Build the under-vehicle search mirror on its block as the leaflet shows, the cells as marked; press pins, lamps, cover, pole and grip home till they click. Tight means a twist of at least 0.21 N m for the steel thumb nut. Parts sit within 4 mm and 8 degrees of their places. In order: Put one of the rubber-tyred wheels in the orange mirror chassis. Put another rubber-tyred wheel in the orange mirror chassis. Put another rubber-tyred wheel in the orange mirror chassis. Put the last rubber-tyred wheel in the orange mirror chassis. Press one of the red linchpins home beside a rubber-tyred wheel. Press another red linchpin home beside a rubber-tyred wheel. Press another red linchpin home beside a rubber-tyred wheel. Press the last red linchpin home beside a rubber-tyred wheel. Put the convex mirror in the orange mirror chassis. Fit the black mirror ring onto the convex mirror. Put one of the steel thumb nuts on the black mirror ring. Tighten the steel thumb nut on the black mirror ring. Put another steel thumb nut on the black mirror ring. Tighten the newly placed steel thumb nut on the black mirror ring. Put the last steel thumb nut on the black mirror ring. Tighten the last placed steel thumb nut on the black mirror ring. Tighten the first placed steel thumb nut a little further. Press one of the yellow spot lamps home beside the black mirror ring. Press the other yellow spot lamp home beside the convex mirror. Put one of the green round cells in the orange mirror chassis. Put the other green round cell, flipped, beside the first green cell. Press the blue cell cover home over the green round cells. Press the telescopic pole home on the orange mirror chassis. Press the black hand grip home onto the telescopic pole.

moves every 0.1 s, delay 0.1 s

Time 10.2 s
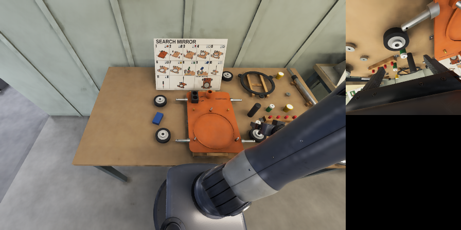C557 R610659331515577562403500524107e573534279 E500557

R504535498
R503533498
R502528499
R501523500500501499500
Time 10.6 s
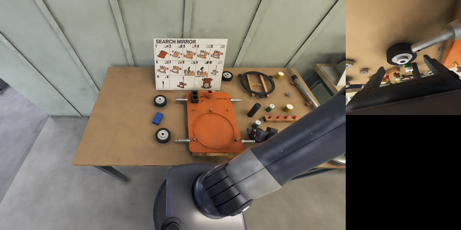C557 R611673330516577562403499525107e588544286 E500557

R500520500
R500512499
hold
R500500500
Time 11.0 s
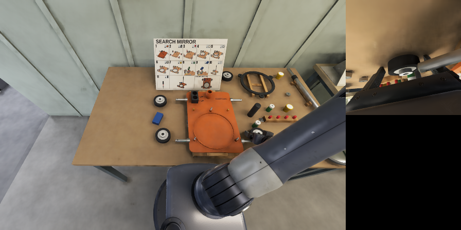C557 R611680330516577562403500526107e595551290 E500557

R499500500500500500460
R499500500500500500460
R500500500500500500460
hold
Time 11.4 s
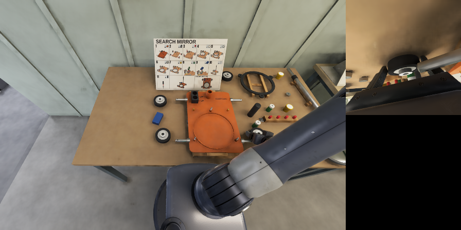C557 R611680330517577562403500526088e595550290 E500557

hold
hold
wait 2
R500484500500500501500
R499467500500500502500
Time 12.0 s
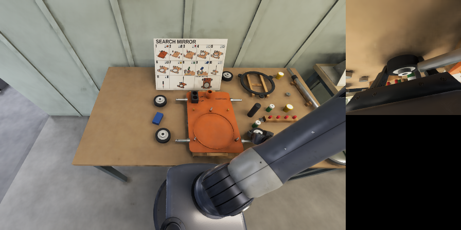C557 R611680330516577562403500526079e595550290 E500557

R498463499499501503500
R499466499499501504500
R499468499499501504500
R499468498498502505500
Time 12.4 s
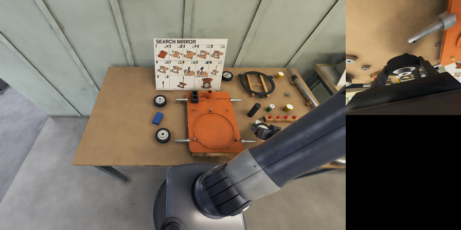C557 R611665330514578561404496527079e581539282 E500557

R498469498497503508500
R498469497496503511500
R498469496495504512500
R498469495494505513500
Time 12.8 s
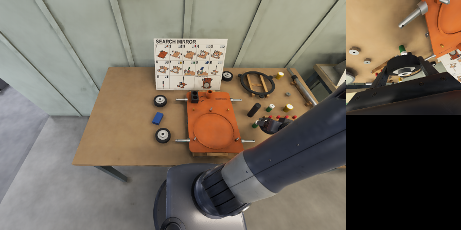C557 R611651329508582557406487531079e567531275 E500557

R497467494492508519500
R497467491489511526500
R496473489487512530500
R496482490487512532500
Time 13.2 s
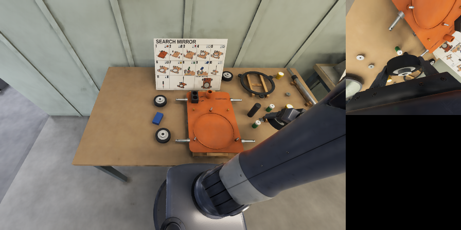C557 R610637326491588547417467544079e560528270 E500557

R496491491487513533500
R496500492487513533500
R496511492487513533500
R496520493487513533500
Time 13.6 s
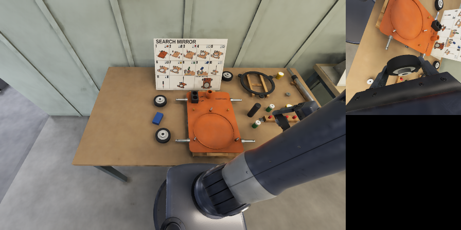C557 R608632322457584534449446567079e571532274 E500557

R497535494488513531500
R498549494489511527500
R499555496492508520500
R499554498495505512500
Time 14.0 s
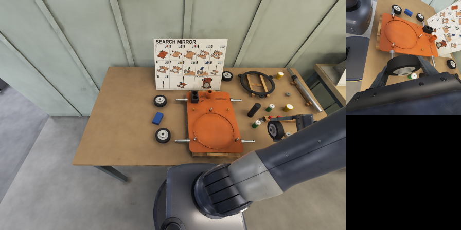C557 R607646319429563531489446584079e595547280 E500557

R499544499498503506500
R500532499499502503500
R500518499
R500506500
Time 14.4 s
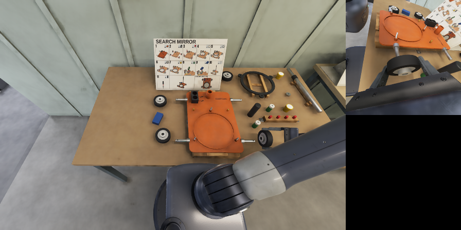C557 R607665318423555532500450587079e608562284 E500557

R500501500
hold
R499501500
R496508500500500499500
R491517500500499498500
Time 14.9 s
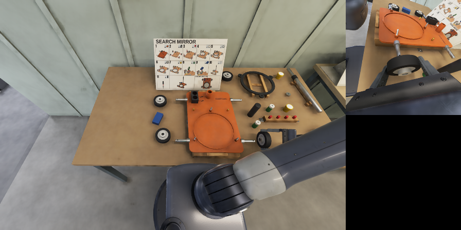C557 R607667318423555532500450587079e609563284 E500557

R488515500500499498500
R488507500
R492501500
R496500500
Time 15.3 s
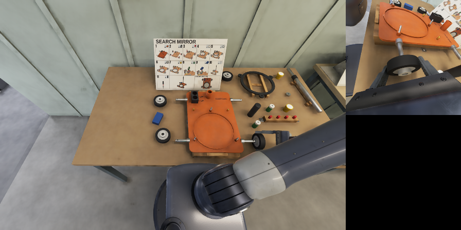C557 R602672318424557531498450587079e609564285 E500557

hold
hold
R489500500
R478500500
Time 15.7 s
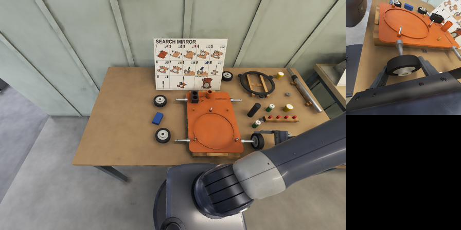C557 R601672318424557531498450587079e609564286 E500557

R474500500
R476501500
R482500500
R488500500
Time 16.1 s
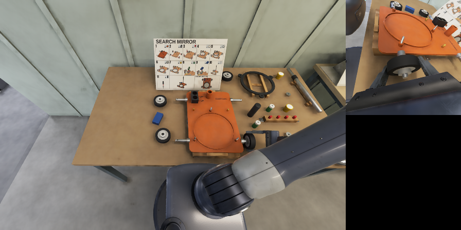C557 R590672318424557531498450587079e606561287 E500557

R494501500
hold
hold
R500500500
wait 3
R499501500500500500515
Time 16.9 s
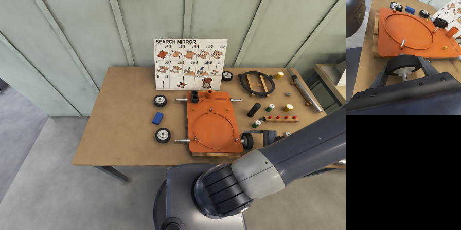C557 R589672318424557531498450587079e605560287 E500557

hold
hold
R500500500
hold
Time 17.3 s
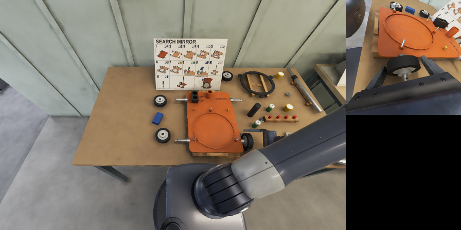C557 R588672318424557531498450587094e605560287 E500557

hold
R512491495
R522481490
R520470489501499499500
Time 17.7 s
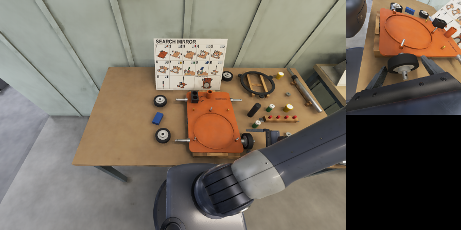C557 R592669317424557531498450587094e605559286 E500557

R510461492503495498500
R490457497508485495500
R471458501514476493503
R461466503517471493500
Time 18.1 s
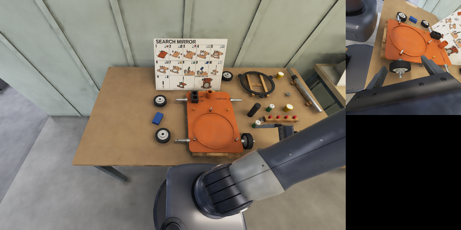C557 R592652314423559525483443580095e597549282 E500557

R460475502518469494500
R460481503518469496500
R461485503518469497500
R461489503519469497500
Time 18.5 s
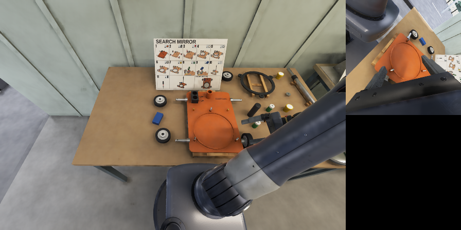C557 R575641316421561505448428546097e580539285 E500557

R461491502519469498500
R462493503518469500500
R462494503518469501503
R463496503518469502500
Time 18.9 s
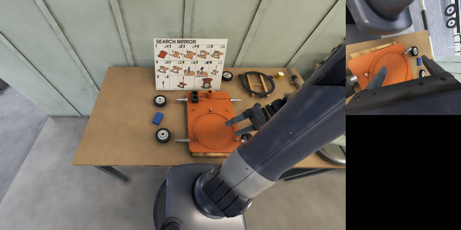C557 R559638316424564485436423496097e568534287 E500557

R463498503518469503500
R463499503517469504500
R463499503517469505500
R464501504517469506500
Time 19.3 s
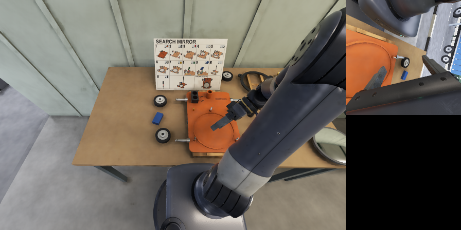C557 R542636318433566468454428448100e557532289 E500557

R464502504516469507500
R464503504515468508500
R464505504515469508503
R464506504515469509500
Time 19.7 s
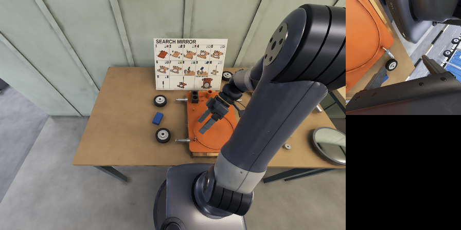C557 R527637319444569454494441419102e548532293 E500557

R465507504514468510500
R466509505512468511500
R465511505512468512500
R465513505511469512500
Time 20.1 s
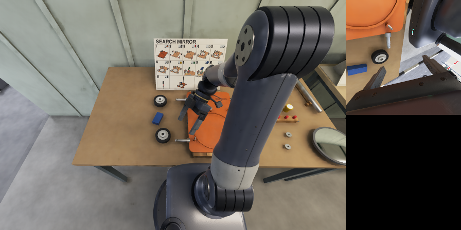C557 R511641321459571444543461419103e539534298 E500557

R465516505511469512500
R465521506510468513500
R466525506509468513503
R469532505507472512500
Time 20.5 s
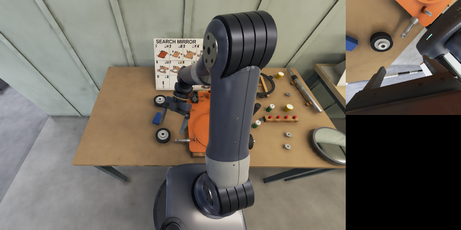C557 R496649323474574438583484446103e528539306 E500557

R474536504506477510500
R484534503504485507500
R493526501502492504500
R498515500
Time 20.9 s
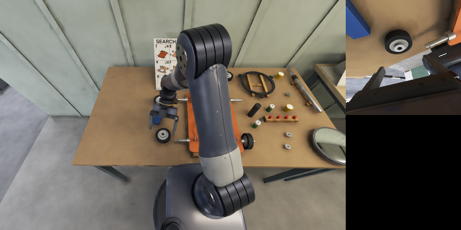C557 R487663324484576436596498474106e516548316 E500557

hold
hold
hold
hold
R503510502
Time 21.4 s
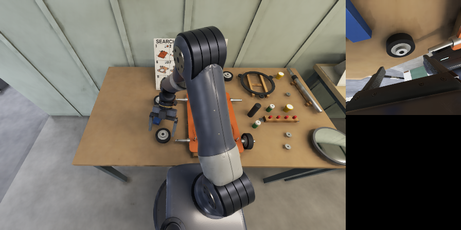C557 R486665325484576437597499475106e515550318 E500557

R505521503501500500500
R504525502
R501524500
R500522500
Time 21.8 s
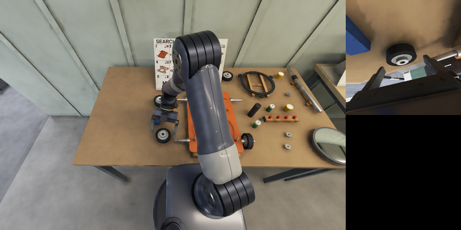C557 R488673325484576437597499475106e514555322 E500557

R500518500
R500510500
hold
hold
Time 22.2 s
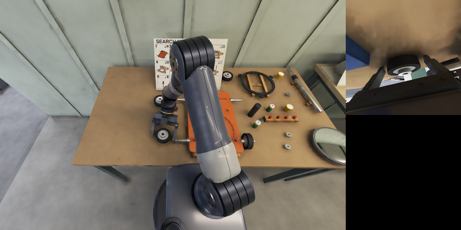C557 R487679325484576437597499475106e512560326 E500557

R501500500500500500460
R501500500500500500460
R500501500500500501460
hold
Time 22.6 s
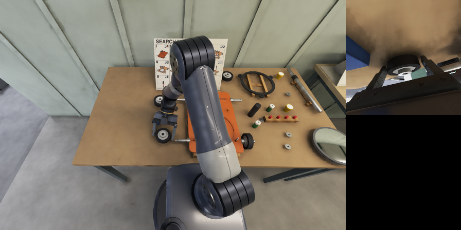C557 R488679325484576437597499475088e512560326 E500557

R501500499500500500500
hold
R500500500
hold
hold
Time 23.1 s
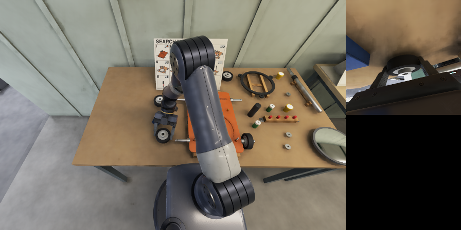C557 R488679325484576437597500475078e512560326 E500557

hold
R501485499502501496500
R503471497504503491500
R505471496507507482500
R507479495510511474500
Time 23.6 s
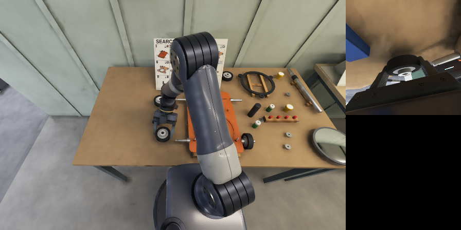C557 R488673325488579440596494472078e513554321 E500557

R508485494512512470500
R508489493512512469500
R508493494512512469500
R509495494512513469500
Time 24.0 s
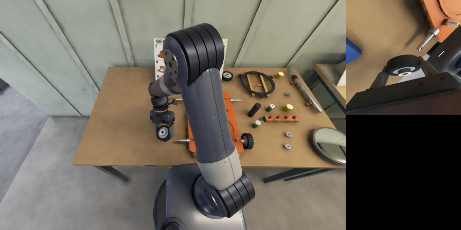C557 R491666323514588455580463453078e509545308 E500557

R508496493513513470500
R508497493513512470500
R508498493512512469500
R507499492512513470500
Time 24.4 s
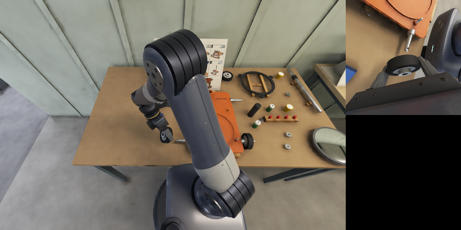C557 R495664320547582467548445432078e500546304 E500557

R507501492511512472500
R506503493510510475500
R504507495508508481500
R503509496505505487500
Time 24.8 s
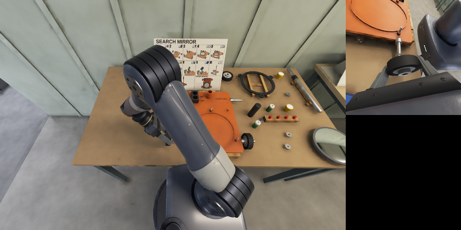C557 R498664317572562469511446417078e489555306 E500557

R502506497502503493500
R501502499501501498500
hold
hold
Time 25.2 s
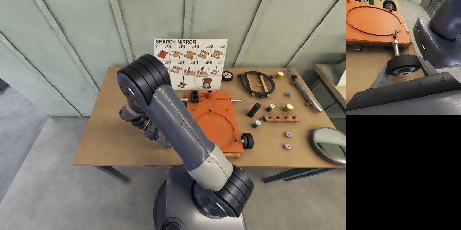C557 R498666316578554468500450414078e485561308 E500557

R505510501500500501500
R510519503499501502500
R513515502
R512505501500500501500
